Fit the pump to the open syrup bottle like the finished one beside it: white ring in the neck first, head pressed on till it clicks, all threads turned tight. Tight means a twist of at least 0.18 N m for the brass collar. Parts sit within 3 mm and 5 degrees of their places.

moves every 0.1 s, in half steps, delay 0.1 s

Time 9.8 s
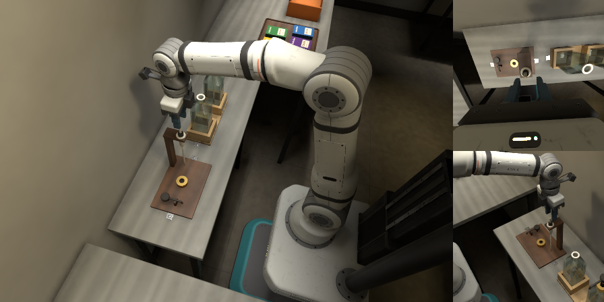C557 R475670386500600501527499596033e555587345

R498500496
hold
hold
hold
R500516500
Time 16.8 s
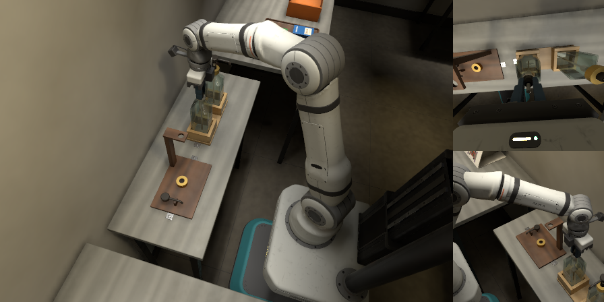C557 R488683426500600500528500596017e549594364

hold
R500500500500500500515
hold
hold
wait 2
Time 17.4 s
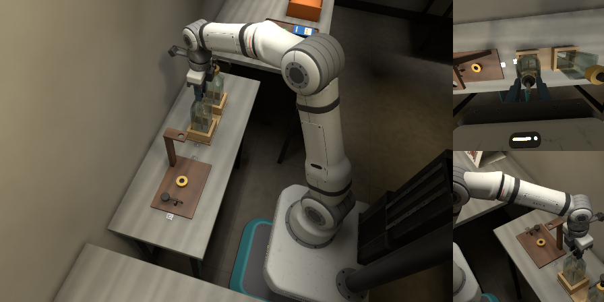C557 R487683426500600500528500596032e549594364

hold
R500494500
R500480500
R500460496500500500523
R501434484
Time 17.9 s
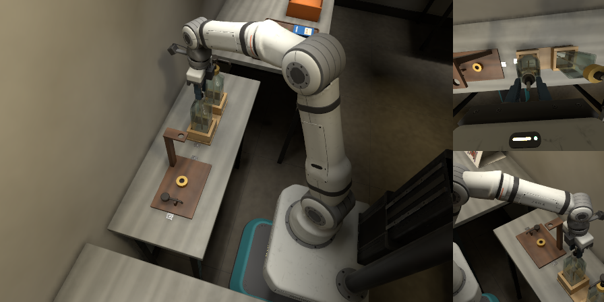C557 R487680426500600500528500596032e549594364

R502428459
R502454428500504500500
R502482401500506500500
R503496391500506500500
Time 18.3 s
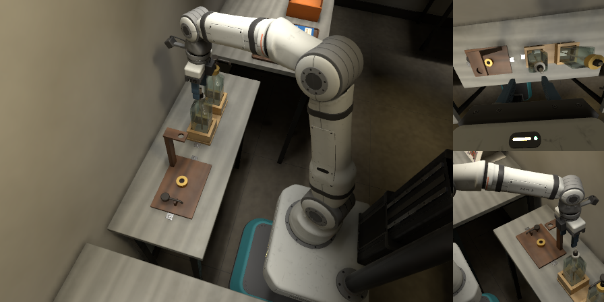C557 R488669415500600500529500596055e554590356

R503502391500506500500
R500510393500506500500
R496520394497508499500
R496534399497510499500
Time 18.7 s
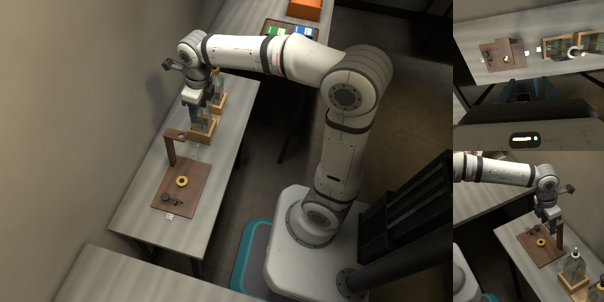C557 R488670392500600501534499594055e562585344

R492550408498512501500
R487568421500514500500
R484582437500516500500
R480594452498518501500
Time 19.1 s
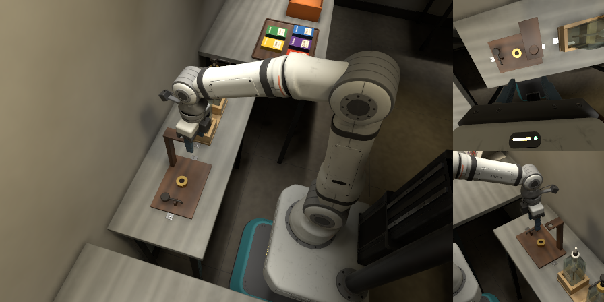C557 R486683373500600501543499590055e564585339

R478598466498518501500
R478602479498518501500
R478604484500516500500
R479600488500516500500
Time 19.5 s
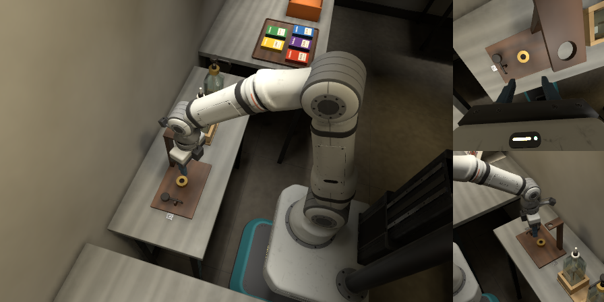C557 R482704366500600500555500584055e552587341

R481586489500514500500
R487560493499510503500
R494534496499506503500
R497514499
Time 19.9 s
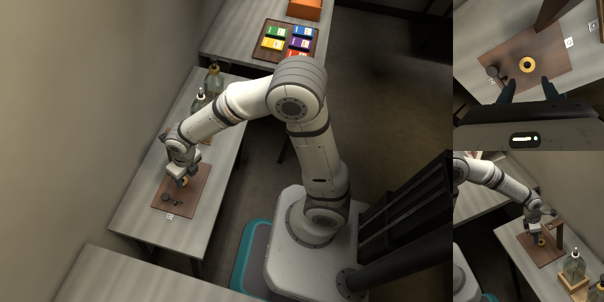C557 R478720364500600500561500579055e538593345

hold
R500500500
hold
hold
R496512504
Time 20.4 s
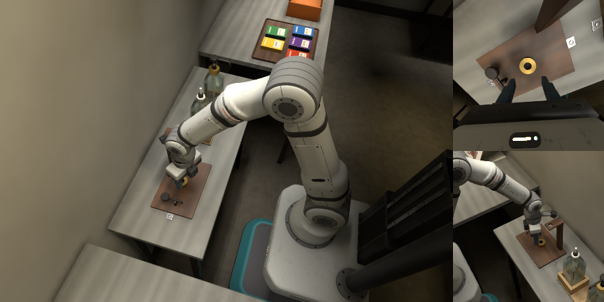C557 R478722364500600500562500578055e537594345

R489524510
R484536513
R482538513
R486536512
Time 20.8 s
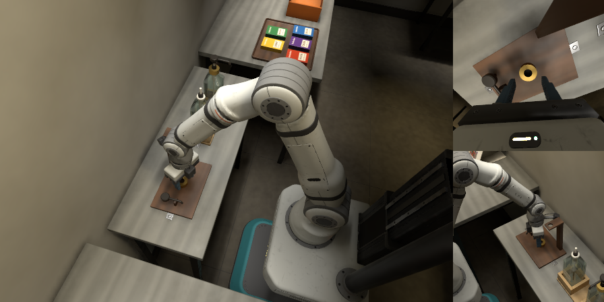C557 R475727366500600500562500578055e533597347

R488528511502500499475
R492514506
R498504501500500500500
hold
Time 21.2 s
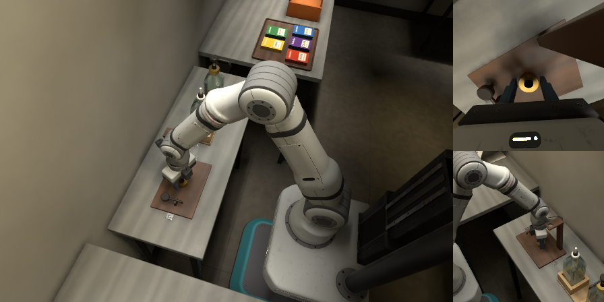C557 R473732368500600500562500578043e527600350

hold
hold
R502496499
R507486496
R513472491500498500500
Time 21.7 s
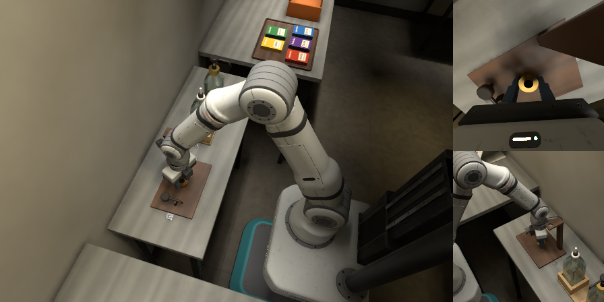C557 R473732368500600500562500578039e527600350

R529458490500484500500
R541448493500468500500
R551438499500450500500
R554432504500440500500
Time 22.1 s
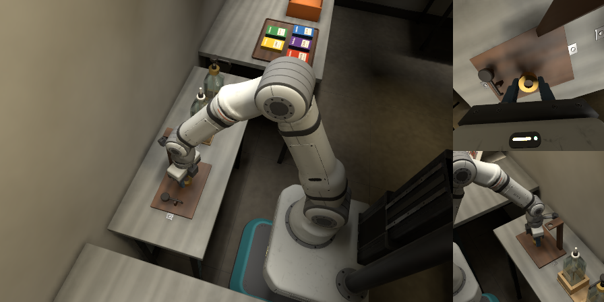C557 R479724366500600500553500585039e536595347

R550428511499434498500
R544424520499432498500
R535424529500432500500
R526422538500432500500
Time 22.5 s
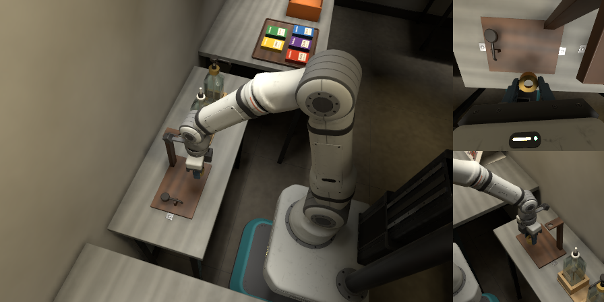C557 R490709369500600500508500600039e553587343

R514422546502432499500
R504422556502432499500
R496424567502432499500
R492428573499432498500
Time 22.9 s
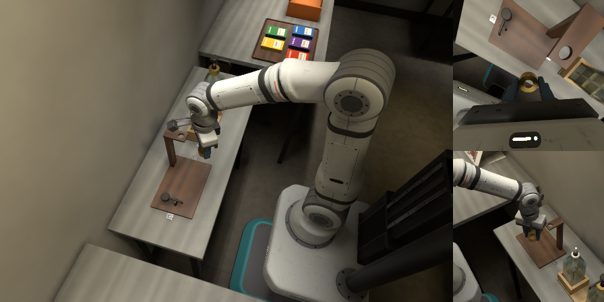C557 R493692378500600500458500591039e563585340

R489436580499432498500
R489444584500430500500
R489454589501430502500
R489462590502432499500
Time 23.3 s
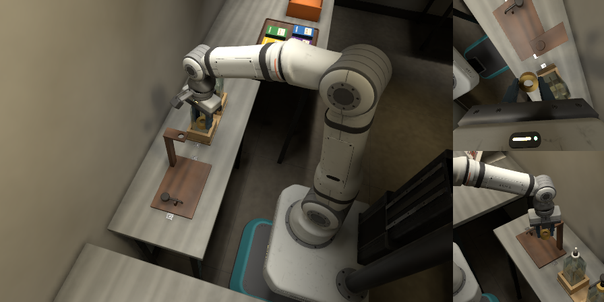C557 R491678395500600499419501559039e561586345

R489470595502434499500
R490476592500436500500
R494484581500444500500
R494490568501454502500
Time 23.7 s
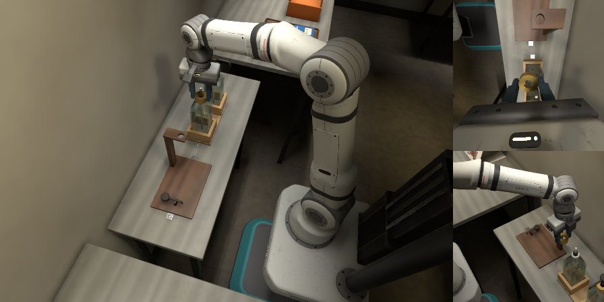C557 R489671415500600499401501514039e555589355

R496494545501468502500
R497496526500480500500
R499498512
R500500504
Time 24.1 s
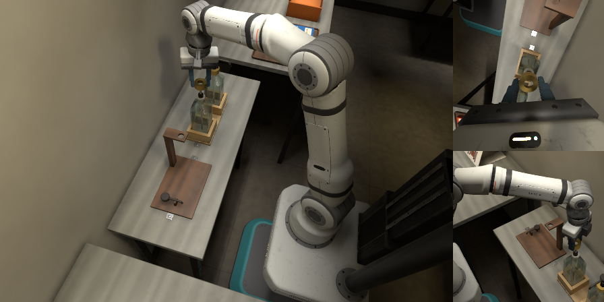C557 R488669426500600499401500488039e551592361

R501498502
hold
hold
hold
